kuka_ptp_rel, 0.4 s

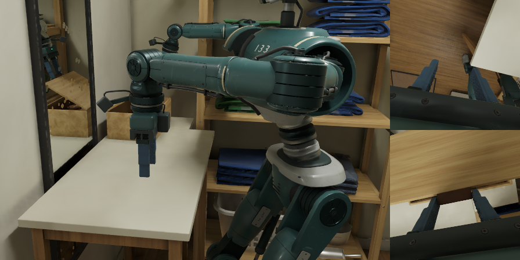R joints 69 116 -71 97 97 -71 4, 281 -651 232, 27 -12 -95, -37 -93 1, 60. L joints 103 57 -99 107 -82 89 -147, 441 258 217, 0 -1 -100, -30 -95 1, 60. Torso joints 412. Base. Camera 527 1046 542, -22 -93 -30, -97 22 2

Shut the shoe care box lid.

R: PTP_REL {A1 -0.50, A2 1.21, A3 -4.24, A4 1.54, A5 0.46, A6 3.51, A7 -0.43}
R: GRIP(57.8)
